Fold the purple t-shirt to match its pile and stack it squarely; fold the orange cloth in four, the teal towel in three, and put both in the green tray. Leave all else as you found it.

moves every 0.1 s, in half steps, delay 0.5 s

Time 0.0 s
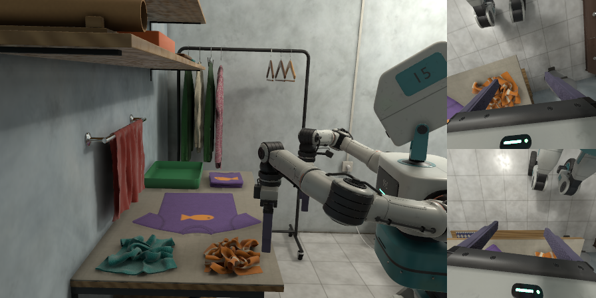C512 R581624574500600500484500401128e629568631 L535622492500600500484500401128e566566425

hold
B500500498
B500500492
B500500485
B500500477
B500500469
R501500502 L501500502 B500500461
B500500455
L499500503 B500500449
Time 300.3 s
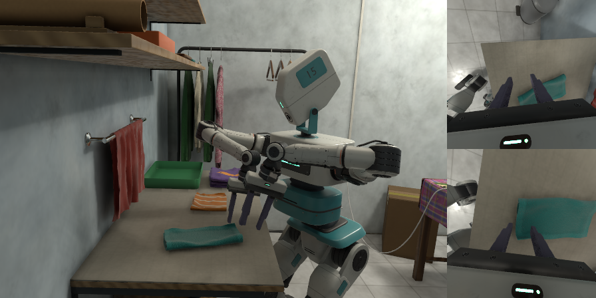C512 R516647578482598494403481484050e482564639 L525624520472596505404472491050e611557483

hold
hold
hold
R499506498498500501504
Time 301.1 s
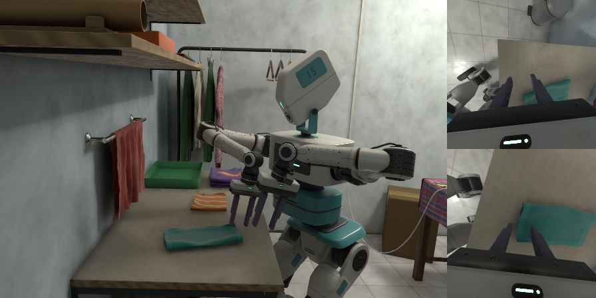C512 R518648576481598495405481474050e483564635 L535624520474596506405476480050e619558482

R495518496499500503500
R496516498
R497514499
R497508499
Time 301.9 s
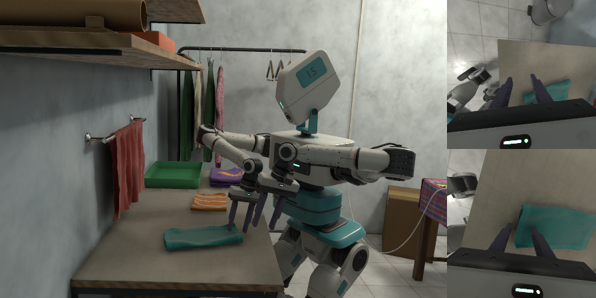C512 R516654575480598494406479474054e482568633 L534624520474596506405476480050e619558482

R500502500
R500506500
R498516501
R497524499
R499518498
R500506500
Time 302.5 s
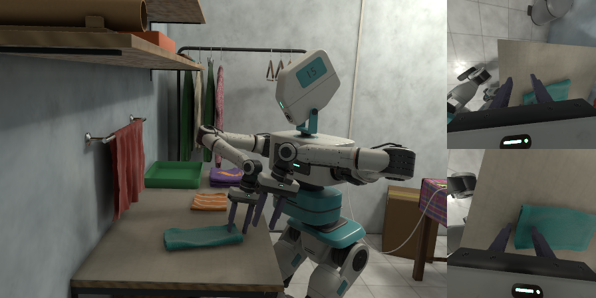C512 R516655574480598494406479474054e482569633 L534624520474596506405476480050e619558482

hold
hold
hold
R500504500500500500494
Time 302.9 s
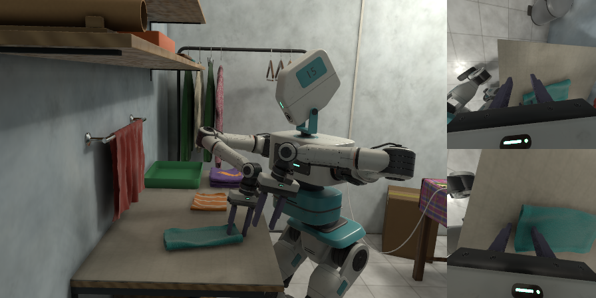C512 R516658574480598494406479474054e482570633 L535624520474596506405475480050e619558482

R497504499
R495504499498500501487
R492502498
R492500498500500500492
R492500498
R492502498500500500493
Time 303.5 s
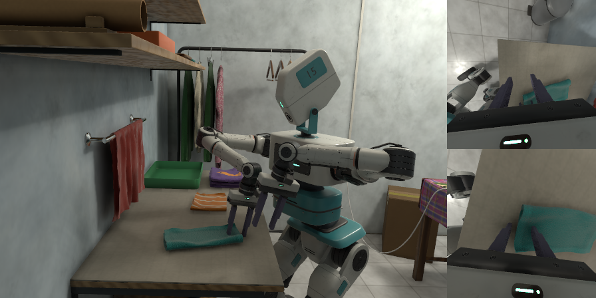C512 R516658574480598495406480474054e482570633 L535624520474596506405476480050e619558482

R492502498
R492502498500500500492
R491504496
R489504497500500500490
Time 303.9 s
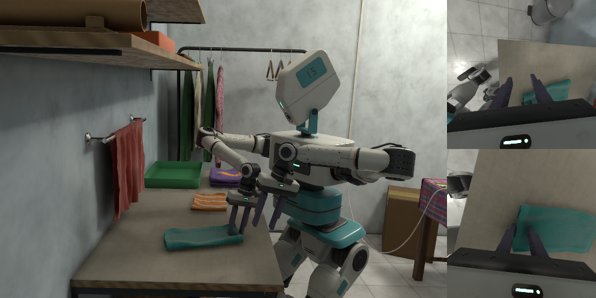C512 R514658574480598494406479474034e482571634 L535624520474596506405476480050e619558482

R490502499500500500490
R492504498500500500492
R493506497500500500493
R499506498500500500495
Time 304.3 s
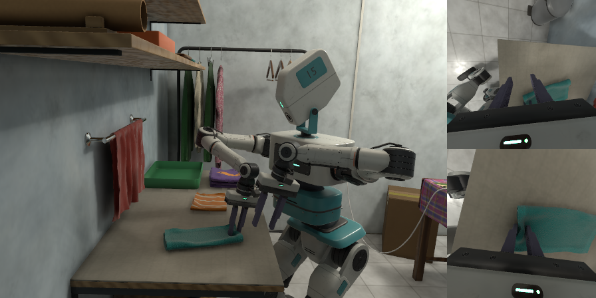C512 R513658573480598494406479474022e482571634 L535624520474596506405475480050e619558482

R500506500500500500495
hold
hold
R497498499
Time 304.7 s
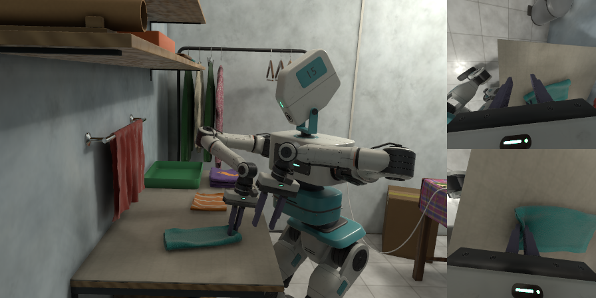C512 R511657573480598494406479474010e481571635 L534624520474596506405475480050e619558482

R495494499500500500500
R492488498
R491480496
R489476497499500503500
R489474497
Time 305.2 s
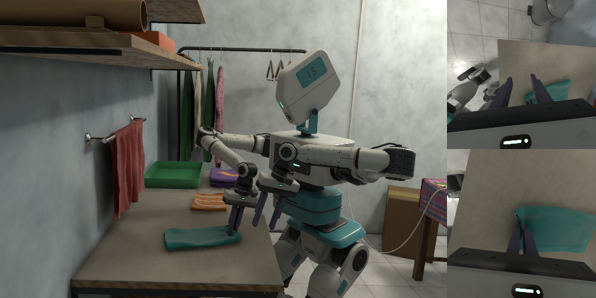C512 R511657573480598494406479474009e482570635 L535624520474596506405476480050e619558482

R491472496
R489474497
R489474497501500502500
R489474497499500503500
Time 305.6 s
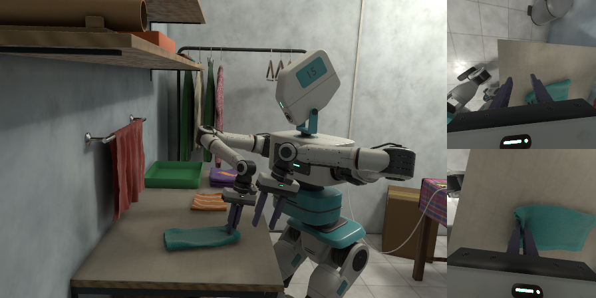C512 R509654573480598494406479474008e482568636 L534624520474596506405476480050e619558482

R491474496
R489476497
R492480498499500503500
R495486499
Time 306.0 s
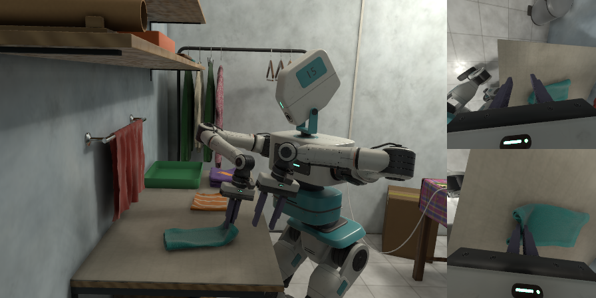C512 R507649572479598494406478474008e482566638 L534624520474596506405476480050e619558482

R497492499
hold
hold
hold
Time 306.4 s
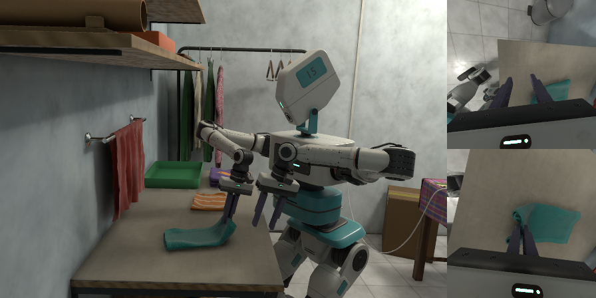C512 R505643571478597493406477474008e482563639 L534624520474596506405476480050e619558482

R496494498
R493488497
R488482496501500502500
R484476496499500503500
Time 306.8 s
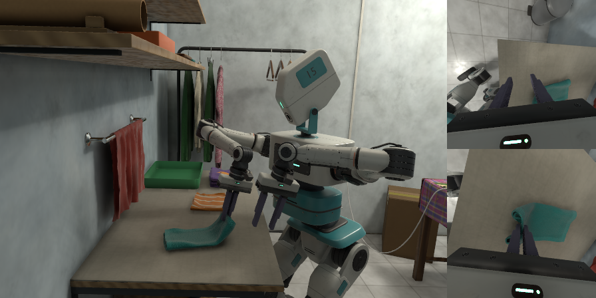C512 R504641571477597493407476474008e482563640 L534624520474596506405476480050e619558482

R480470494499500503500
R477464493499500503500
R475460494498500504500
R475458494499500505500
R477458493
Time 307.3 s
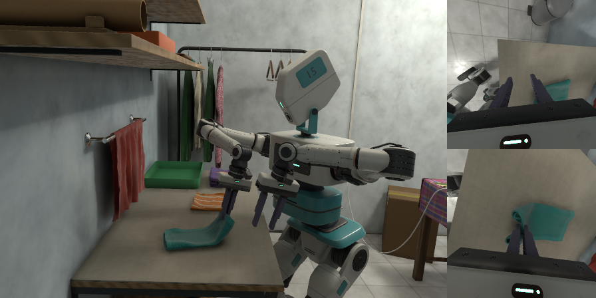C512 R503639571477597493407476474008e482562640 L534624520474596506405476480050e619558482

R477456493500500504500
R479456496e509476507
R484456496498500504500e509476507
R484454496499502505500e508478505
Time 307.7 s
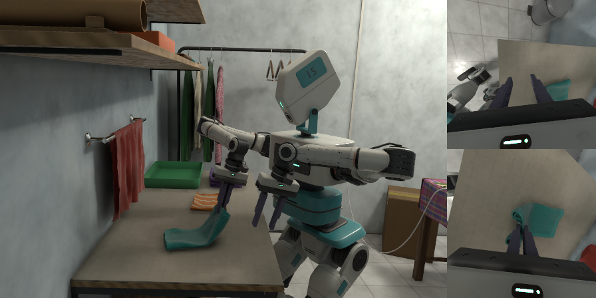C512 R497630569474596492407473474008e483558642 L534624520474596506405476480050e619558482

R486454497e508480502
R489456497499500503500
R490454499499500505500
R492454498499500505500
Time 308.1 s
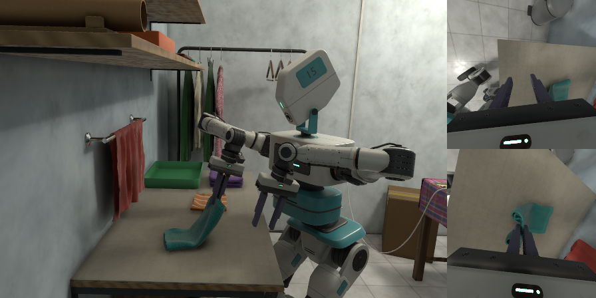C512 R493621568472596492408471474008e485553644 L534624520474596506405476480050e619558482

R492454498
R492454498499500503500
R493452500499500505500
R495452499
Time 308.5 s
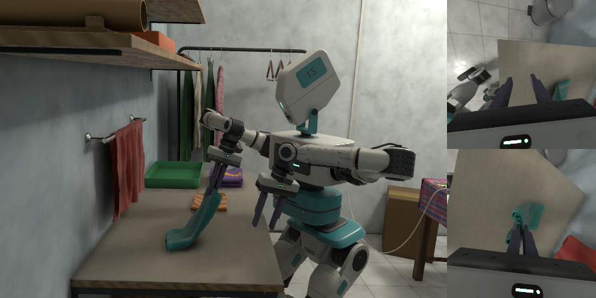C512 R490612567470595492408469475008e486550644 L534624520474596506405476480050e619558482

R495452499500500504500
R493452500500500504500
R496450500498500504500
R496450500498500504500
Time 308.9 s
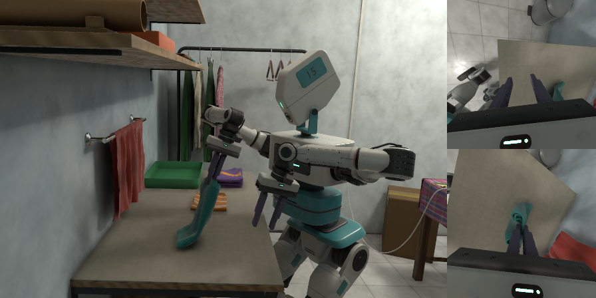C512 R488601567467594491409466475008e488545645 L534624520474596506405476480050e619558482

R496452500e518474499
R496452498500500504500e523466500
R497454499499500505500e525464503
R497460499e521472504
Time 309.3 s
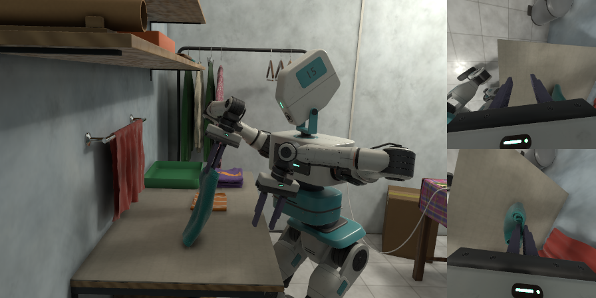C512 R487590567465593491410463475008e491541644 L534624520474596506405476480050e619558482

R498466501499500503500
R500474500499500503500
R502482499
R500490500
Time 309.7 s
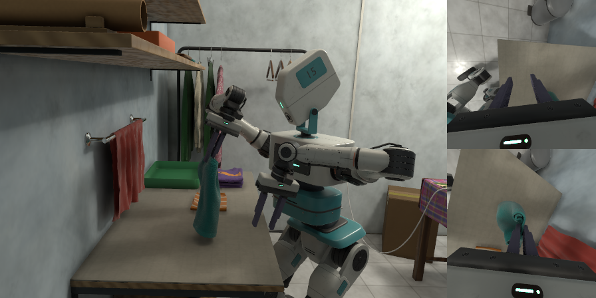C512 R486580567462592490411461475008e495535645 L534624520474596506405476480050e619558482

hold
hold
hold
hold
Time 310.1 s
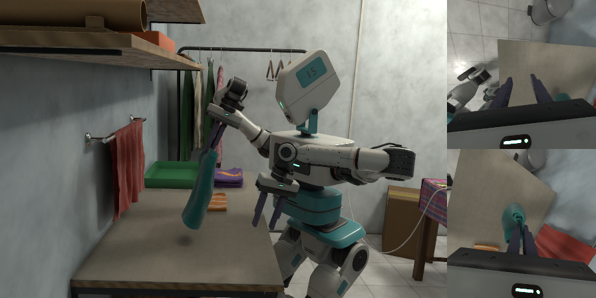C512 R486573567461591489412460475008e497532645 L534624520474596506405476480050e619558482

hold
hold
hold
hold
